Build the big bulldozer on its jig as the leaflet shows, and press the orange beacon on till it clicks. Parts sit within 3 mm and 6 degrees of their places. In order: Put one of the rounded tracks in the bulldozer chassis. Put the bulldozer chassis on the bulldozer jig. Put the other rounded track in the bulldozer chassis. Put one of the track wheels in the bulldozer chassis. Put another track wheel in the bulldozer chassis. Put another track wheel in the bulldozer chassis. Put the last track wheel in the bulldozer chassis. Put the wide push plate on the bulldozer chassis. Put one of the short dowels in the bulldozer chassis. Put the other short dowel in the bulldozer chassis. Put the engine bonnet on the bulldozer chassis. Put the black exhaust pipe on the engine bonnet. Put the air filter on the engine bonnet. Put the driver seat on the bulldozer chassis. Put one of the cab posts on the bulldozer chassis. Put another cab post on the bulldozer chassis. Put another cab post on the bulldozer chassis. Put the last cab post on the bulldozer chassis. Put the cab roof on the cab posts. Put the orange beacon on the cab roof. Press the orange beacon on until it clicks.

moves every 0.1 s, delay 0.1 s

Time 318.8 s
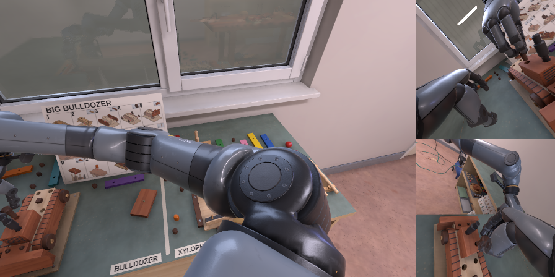C542 R369618309499600501448500415013t517531624i525560624m506562625r486543556e467576321 L337627293492594533523534409035t517489623i527419625m506456575r487459567e409602194 E442542

R500505500
R500506500
R500508500
R500509500
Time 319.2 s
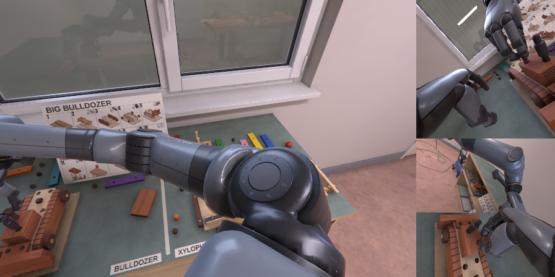C542 R369621309499600501448501415013t517531624i525560624m506562625r486543556e467577321 L337627293492594533523534409035t517489623i527419625m506456575r487459567e409602194 E442542

R500509500
R501508500
hold
Rt501515495
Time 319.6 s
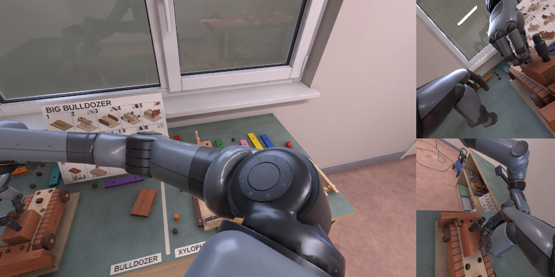C542 R369624309499600501448500415013t517531624i525560624m506562624r486543556e467578320 L337627293492594533523534409035t517489623i527419625m506456575r487459567e409602194 E442542

Rt501517494i500495498m500488494
Rt501519494m500487494
R500502501t501520494i500494498
hold
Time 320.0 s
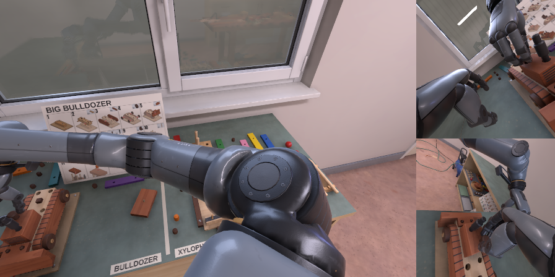C542 R369624309499600501448500415013t517531624i525560624m506561624r486543556e467578320 L337627293492594533523534409035t517489623i527419625m506456575r487459567e409602194 E442542

Rt501519494
hold
R500502500t501516495i500495498m500489495
Rt500506498i500498499m500496498
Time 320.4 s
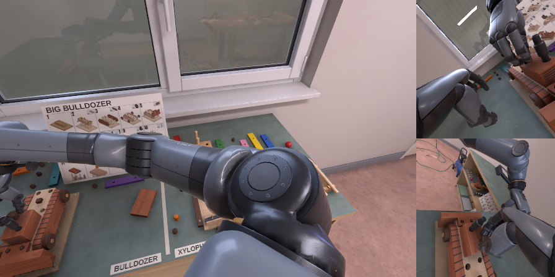C542 R369624309499600501448500415013t517531624i525560624m506561624r486543556e467578320 L337627293492594533523534409035t517489623i527419625m506456575r487459567e409602194 E442542

Rt500499500i500501500m500501500
Rt500499500m500501500
Rt500499500i500502500m500502500
Rt500498500i500503500m500502500
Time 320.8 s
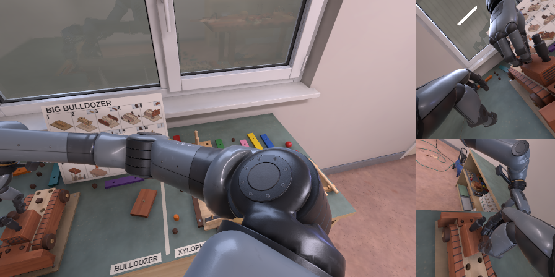C542 R369625309499600501448500415016t517529624i525561624m506563624r486543556e467578320 L337627293492594533523534409035t517489623i527419625m506456575r487459567e409602194 E442542

Rt500495500i501506500m500505500r500499501
Rm500505500r500499505
Rt500497499m500503500r500497506
Rr500498507
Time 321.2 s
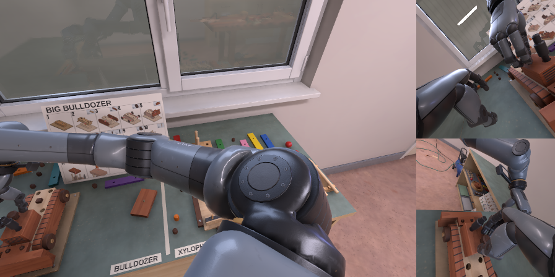C542 R369625309499600501448500415026t516525624i525567624m506568624r487542559e467578320 L337627293492594533523534409035t517489623i527419625m506456575r487459567e409602194 E442542

Rt500501500i500501501r500499505
Rr500500504
hold
Rr500500502
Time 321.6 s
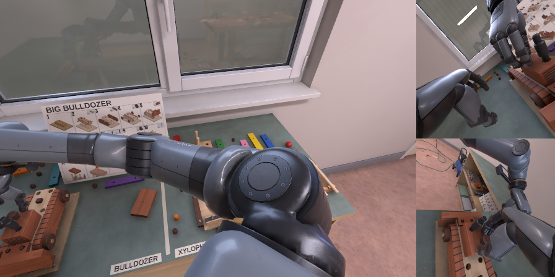C542 R369625309499600501448500415026t517526624i525568625m506568624r487540566e467578320 L337627293492594533523534409035t517489623i527419625m506456575r487459567e409602194 E442542

hold
R500499500t500498500i500502500m500501500
R500494500t500496500i500504500m500504500
R500487500
R501480500
R501477501t500504500i500496500m500498501
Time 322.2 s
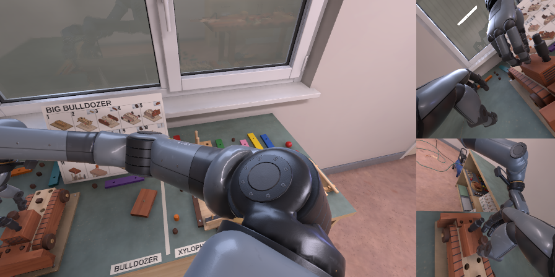C542 R369621309499600501448501415033t516522624i526571625m506572624r487540567e467577321 L337627293492594533523534409035t517489623i527419625m506456575r487459567e409602194 E442542

R504482508500501500500m500495500e504491509
R508488517500503500500
R514494529500505500500t501505499i500497499m500498499
R518498538500506500500t500501500i500499500m500499500
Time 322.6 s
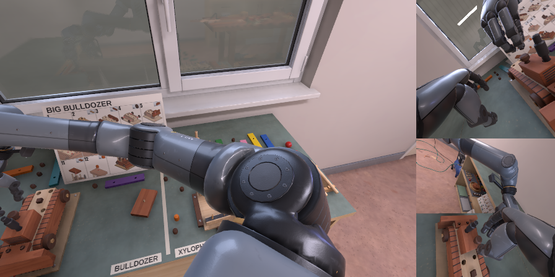C542 R371614314499600502445501416025t517526624i525567625m506568625r487540567e471575327 L337627293492594533523534409035t517489623i527419625m506456575r487459567e409602195 E442542

R521500544500507499500m500499500
R523500547499508499500
R525500547499509500500
R527500546500509500500
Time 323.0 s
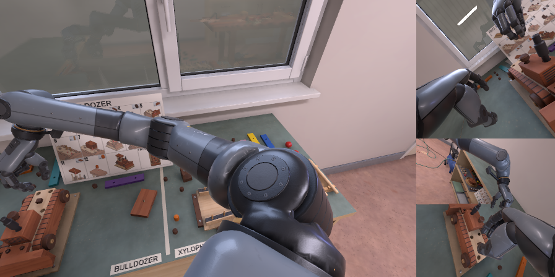C542 R381614334499600501436500423023t517527624i525567625m506567624r487540567e481576334 L337627293492594533523534409035t517489623i527419625m506456575r487459567e409602194 E442542

R531500543500508500500
R536500539500508500500e535502518
R541500532500509499500e542503518
R546499527500509499500
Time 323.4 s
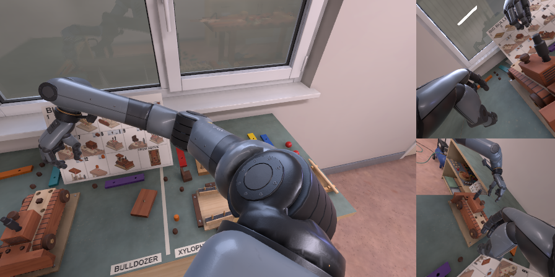C542 R395614352499600501426500432023t517527624i525567625m506567624r487540567e497578342 L337627293492594533523534409035t517489623i527419625m506456575r487459567e409602194 E442542

R549500520500508500500
R551500515499507500500
R552500510499506500500
R552499506499506499500
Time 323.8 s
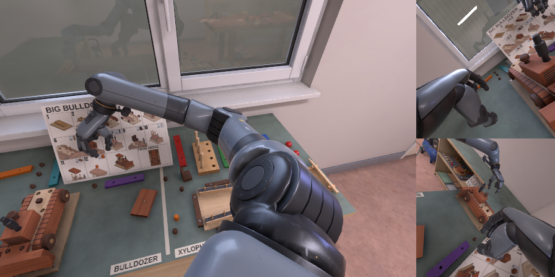C542 R417614360499600501419500442023t517527624i525567625m506567624r487540567e520579346 L337627293492594533523534409035t517489623i527419625m506456575r487459567e409602194 E442542

R553500502499506499500
R553500500499506500500
R554500499499506500500e557481491
R554501499499506499500e554478487
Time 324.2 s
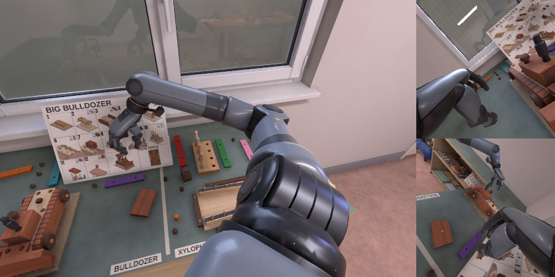C542 R440613361499600501413499450023t517527624i525567625m506567624r487540567e546574344 L337627293492594533523534409035t517489623i527419625m506456575r487459567e409602194 E442542

R552506499499505499500
R550512501499505499500
R544523503499505499500
R537533505500505500500
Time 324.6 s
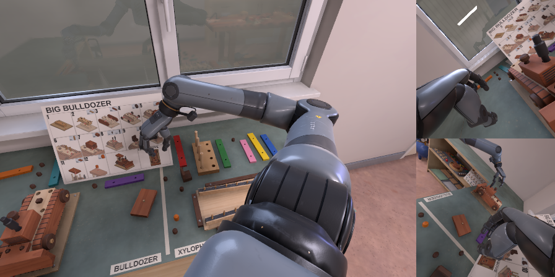C542 R463617362499600500410500457023t517527624i525567625m506567624r487540567e565570335 L337627293492594533523534409035t517489623i527419625m506456575r487459567e409602194 E442542

R526537507500504500500
R517536506
R509528505500501499500
R505518503
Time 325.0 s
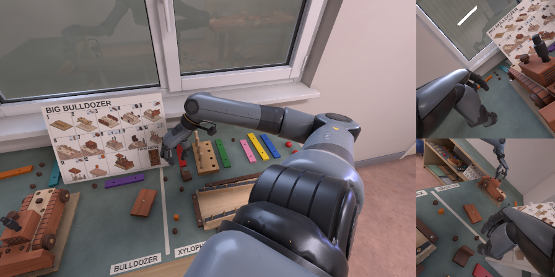C542 R473633364499600500408499461023t517527624i525567625m506567624r487540567e569575330 L337627293492594533523534409035t517489623i527419625m506456575r487459567e409602194 E442542

R503508501500501500500
R501503500
hold
hold
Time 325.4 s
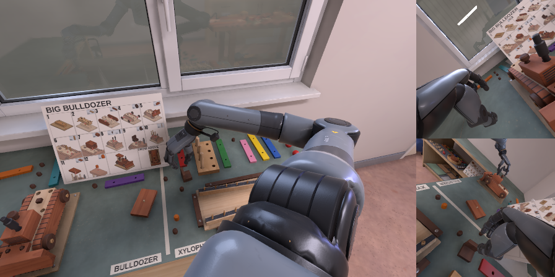C542 R474636364499600500407499462023t517527624i525567625m506567624r487540567e570576330 L337627293492594533523534409035t517489623i527419625m506456575r487459567e409602194 E442542

hold
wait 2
R501504499
R502511499
R502518500
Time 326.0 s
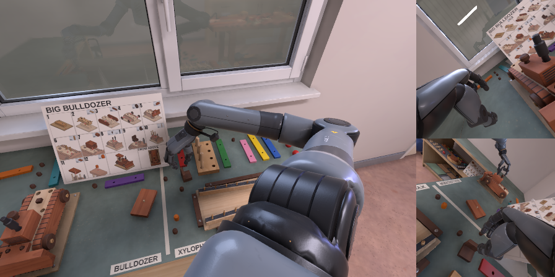C542 R474638364499600500407499462023t517527624i525567625m506567624r487540567e570577329 L337627293492594533523534409035t517489623i527419625m506456575r487459567e409602194 E442542

R501522500501499499500
R501522500
R500518500500500500500t500503500i500497500m500498500e497503501
R501514500t500505499i500497499e498503500
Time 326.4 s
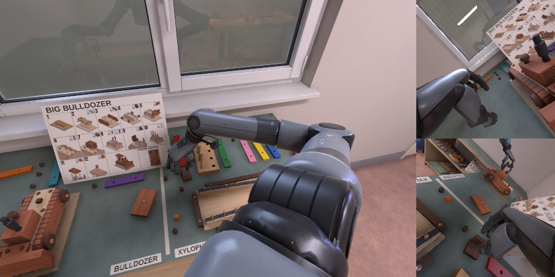C542 R474647364500600500408500462023t517527624i525567625m506567624r487540567e568580329 L337627293492594533523534409035t517489623i527419625m506456575r487459567e409602194 E442542

R500509500t500502500i500498500
Rm500499500
R500501500
Rt500502500i500497500m500498500
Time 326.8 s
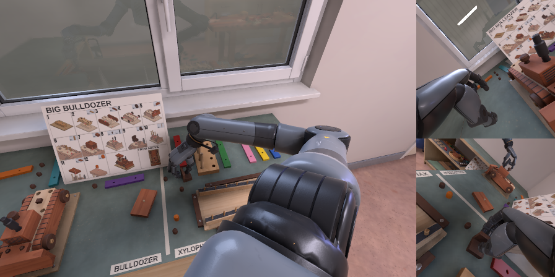C542 R474650364500600500408500462018t517530624i525564625m506565624r487540567e568581329 L337627293492594533523534409035t517489623i527419625m506456575r487459567e409602194 E442542

Rt500505500i499494500m500495500
Rt500506500i499494500
Rt500505500i499494500m500495500
Rt500505500i499493499m500495500
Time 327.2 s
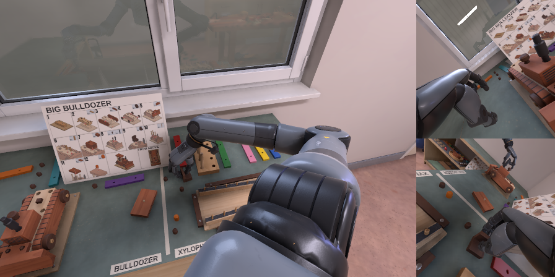C542 R475650364500600500408500462009t517534624i525559625m506560624r487540567e568581329 L337627293492594533523534409035t517489623i527419625m506456575r487459567e409602194 E442542

Rt500500499i500498499m500495500
Rt501505498i500496498m500499499
Rt502513496i500494498m500497498r500500498
Rt503521493i499491497m500494496r500500497
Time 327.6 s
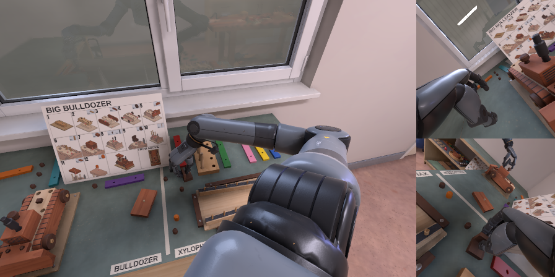C542 R475650364500600500408500462007t517534624i524557625m506558625r487540567e568581329 L337627293492594533523534409035t517489623i527419625m506456575r487459567e409602194 E442542

Rt502521492i499490496m500492496
Rt502520493i499488496r500500497
Rr500500497
Rt503519493
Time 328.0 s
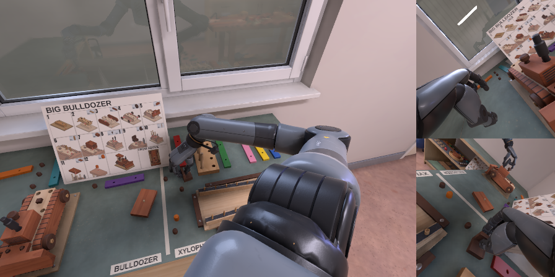C542 R475650364500600500408500462005t516536623i524557625m506558624r487540563e568581329 L337627293492594533523534409035t517489623i527419625m506456575r487459567e409602194 E442542

Rr500500497
hold
R500499500
R500493500r500501497
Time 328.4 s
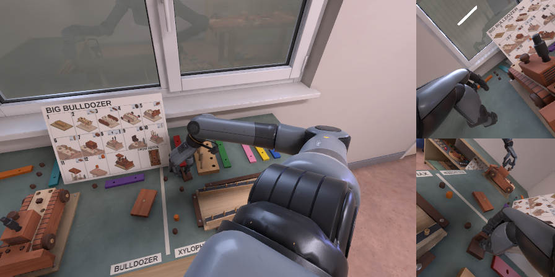C542 R474650364500600500408500462005t516536623i524557625m506558624r487540560e568581329 L337627293492594533523534409035t517489623i527419625m506456575r487459567e409602194 E442542

R500486500
R499476499500501500500
R497467498500502500500
R492461497500503500500r500501499
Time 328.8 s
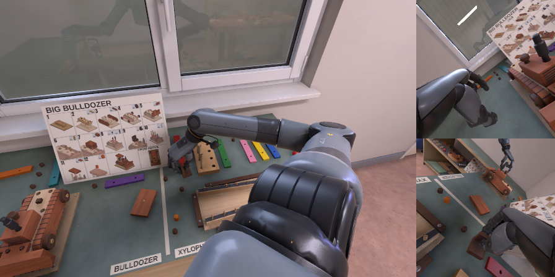C542 R474640364500600500407500463005t516536623i524557625m506558624r487541557e570577329 L337627293492594533523534409035t517489623i527419625m506456575r487459567e409602194 E442542

R487460496500505500500
R482465495500508500500e499485506
R476471493499511501500e495486508
R468479491499514501500
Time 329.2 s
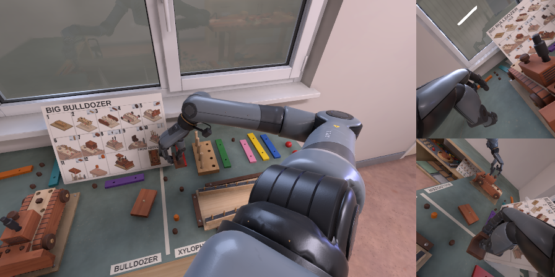C542 R466625362500600500403500475005t516536623i524557625m506558624r486542556e569571332 L337627293492594533523534409035t517489623i527419625m506456575r487459567e409602194 E442542

R463486489500516501500
R460492487500518501500
R460497487500519501500
R460499488500518501500
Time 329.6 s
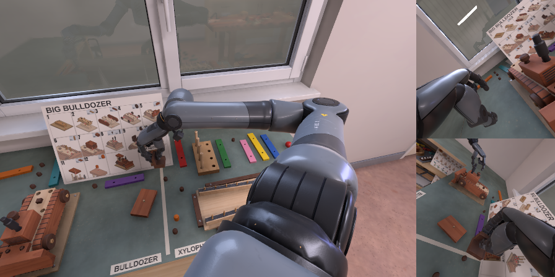C542 R449621357500600500400500502005t516536623i524557625m506558624r486542556e561567338 L337627293491594533523534409035t517489623i527419625m506456575r487459567e409602194 E442542

R459500487500518501500
R459501487500519501500
R459500487501519501500
R459500488501518501500
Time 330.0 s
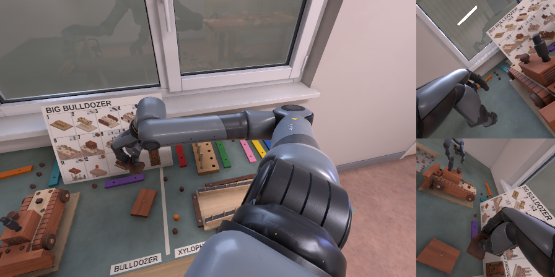C542 R432621351500600500404500530005t516536623i524557625m506558624r486542556e546578342 L337627293491594533523534409035t517489623i527419625m506456575r487459567e409602194 E442542

R459500487501518501500
R459501487501518501500
R458501487500518501500
R459501487500519501500
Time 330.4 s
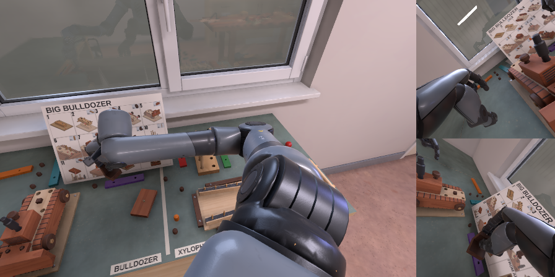C542 R413621346499600500416499555005t516536623i524557625m506558624r486542556e524590341 L337627293491594533523534409035t517489623i527419625m506456575r487459567e409602194 E442542

R459500487501519501500
R459500487501518500500
R459500487501518500500
R459501487501518500500
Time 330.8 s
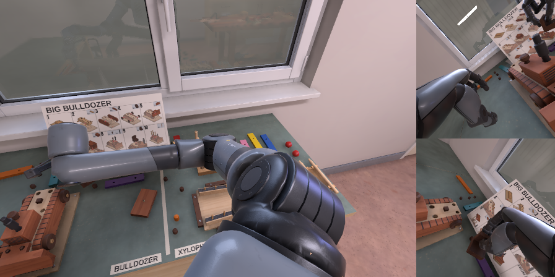C542 R395621341499600502435498576005t516536623i524557625m506558624r486542556e501594335 L337627293491594533523534409035t517489623i527419625m506456575r487459567e409602194 E442542

R459501487501518500500
R459500487501518501500
R460500487501518501500
R463501488500517500500
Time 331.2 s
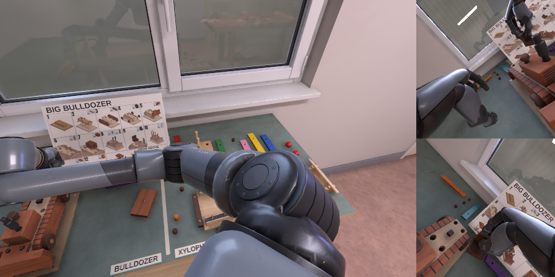C542 R377621335499600503459497591005t516536623i524557625m506558624r486542556e478590323 L337627293491594533523534409035t517489623i527419625m506456575r487459567e409602194 E442542

R466501489500515500500
R473505491501512500500
R482510494501508500500
R491513497500505501500
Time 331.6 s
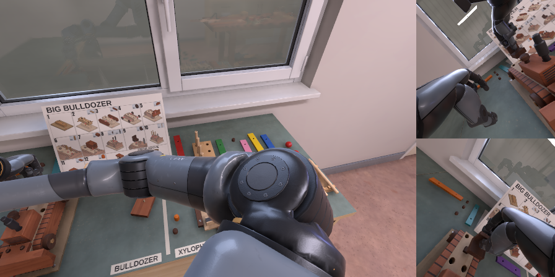C542 R366623332500600504477497597005t516536623i524557625m506558624r486542556e463583310 L337627293492594533523534409035t517489623i527419625m506456575r487459567e409602195 E442542

R497513499500502501500
R500508500
hold
hold
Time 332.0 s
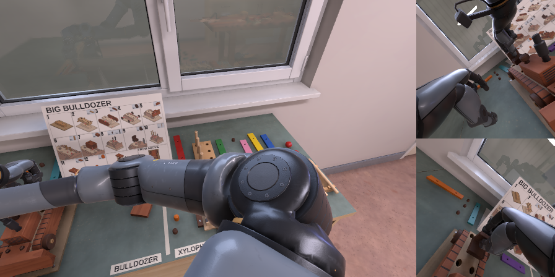C542 R365626331499600504479496598005t516536623i524557625m506558624r486542556e462584308 L337627293492594533523534409035t517489623i527419625m506456575r487459567e409602194 E442542

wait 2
R501502500500500502500
R502505500500500503500
R502506501
R501505500500500501500
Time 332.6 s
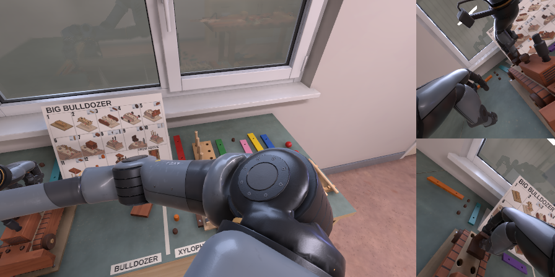C542 R365628331497600504479496598005t516536623i524557625m506558624r486542556e463586309 L337627293492594533523534409035t517489623i527419625m506456575r487459567e409602194 E442542

R500505500
R500506500
R500507499
R500507499e501499502
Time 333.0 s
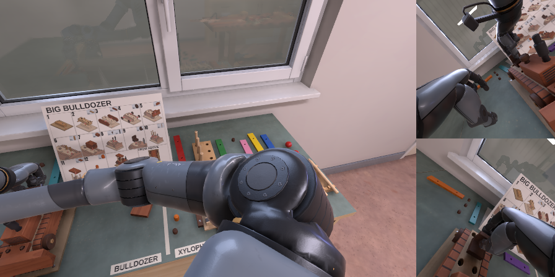C542 R365630331496600504479496598005t516536623i524557625m506558624r486542556e464587309 L337627293492594533523534409035t517489623i527419625m506456575r487459567e409602194 E442542

R500504500e500499502
hold
hold
hold
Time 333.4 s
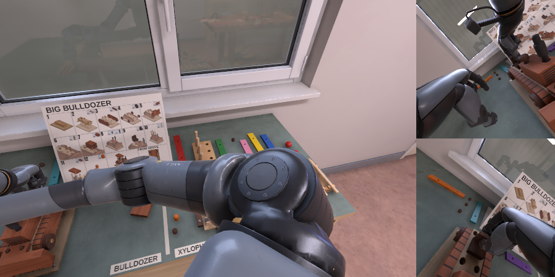C542 R365631331496600504479495598005t516536623i524557625m506558624r486542556e464586309 L337627293492594533523534409035t517489623i527419625m506456575r487459567e409602194 E442542

hold
Rt502510497i499494498m500496498
Rt499500500i500499500m500499500
Rt500499500i500501500m500501500
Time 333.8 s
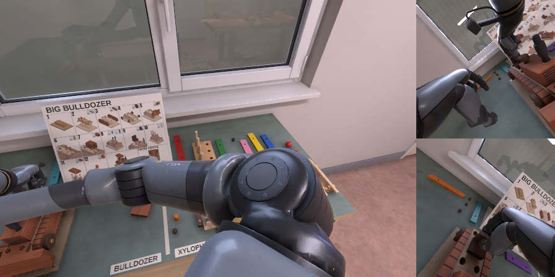C542 R365631331496600504479495598005t516536623i524557625m506558624r486542556e464586309 L337627293492594533523534409035t517489623i527419625m506456575r487459567e409602194 E442542

Rt500499500i500502500m500502500
Rt500499500i500502500m500503500
Rt500498500i500503500m500503500
hold
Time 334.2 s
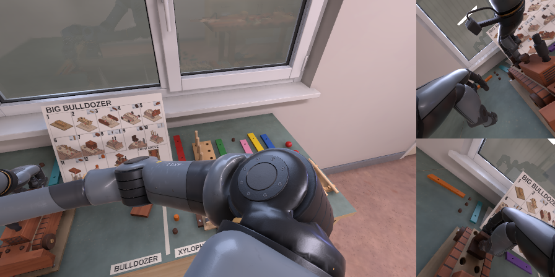C542 R365632331496600504479496598010t516534624i525559626m506560624r486542556e464586309 L337627293492594533523534409035t517489623i527419625m506456575r487459567e409602194 E442542

Rt500497500m500499500
Rt500499500i500501500m500499500r500500501
R500500500
hold
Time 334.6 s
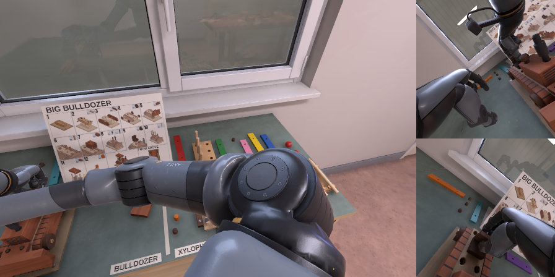C542 R365632331496600504479496598013t516531624i525561625m506561624r486542557e464586309 L337627293492594533523534409035t517489623i527419625m506456575r487459567e409602194 E442542

hold
hold
R500493500t501496499i501506499m500504500r500499502
R500485500t501495499i500505499m500505500r500499505
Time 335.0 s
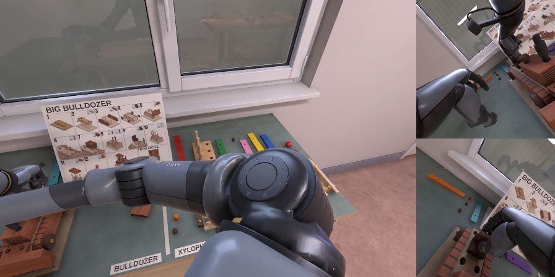C542 R365632331496600504479496598013t516531624i525562625m506561624r487542557e464586309 L337627293492594533523534409035t517489623i527419625m506456575r487459567e409602194 E442542

R500478500t501497500r500498506
R501475500i500501500r500499506
R503477501500499500500r500499505
R507482503500497500500t500499500i500501500m500502500
